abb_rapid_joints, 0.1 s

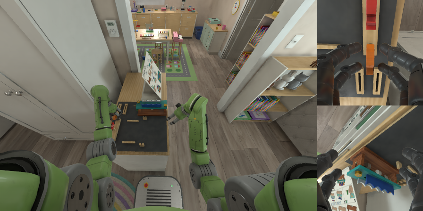R joints -6 -12 44 102 136 144 0, 505 -108 163, 34 25 -91, -71 70 -8, 100, tips 18 -58 147, 18 58 147, -18 58 147, -18 -58 147. L joints 17 -1 60 51 57 -143 -51, 528 324 96, 0 0 -100, 0 100 0, 26, tips 18 21 146, 18 -21 147, -18 -22 146, -18 22 146. Torso joints 732. Base. Camera 120 -9 753, 62 2 -78, 2 -100 -1
T_ROB_R: MoveAbsJ [-6.3,-12.0,43.9,101.7,135.6,143.6,-0.2], vmax, fine, tool0;
T_ROB_R: g_MoveTo 99.7;
T_ROB_R: Set_thumb [17.9,-57.7,146.7];
T_ROB_R: Set_index [18.4,57.9,147.0];
T_ROB_R: Set_middle [-18.4,58.3,147.0];
T_ROB_R: Set_ring [-18.4,-58.0,147.0];
T_ROB_L: MoveAbsJ [17.1,-0.8,60.1,51.3,56.7,-142.9,-50.8], vmax, fine, tool0;
T_ROB_L: g_MoveTo 26.5;
T_ROB_L: Set_thumb [18.4,21.4,146.3];
T_ROB_L: Set_index [18.4,-21.1,146.8];
T_ROB_L: Set_middle [-18.4,-21.5,146.5];
T_ROB_L: Set_ring [-18.4,21.7,146.3];
Set_torso [732.4];
Set_base [0.0,0.0,0.0];

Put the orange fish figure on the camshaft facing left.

T_ROB_R: g_MoveTo 100.3;
T_ROB_R: Set_thumb [17.9,-57.3,146.6];
T_ROB_R: Set_index [18.4,58.6,146.9];
T_ROB_R: Set_middle [-18.4,58.4,146.9];
T_ROB_R: Set_ring [-18.4,-58.3,146.9];
T_ROB_L: MoveAbsJ [17.1,-0.8,60.1,51.3,56.8,-143.0,-50.9], vmax, fine, tool0;
T_ROB_L: g_MoveTo 17.2;
T_ROB_L: Set_thumb [18.4,18.2,146.3];
T_ROB_L: Set_index [18.4,-15.1,146.8];
T_ROB_L: Set_middle [-18.4,-17.4,146.5];
T_ROB_L: Set_ring [-18.4,18.3,146.3];
Set_base [-0.2,0.1,0.0];
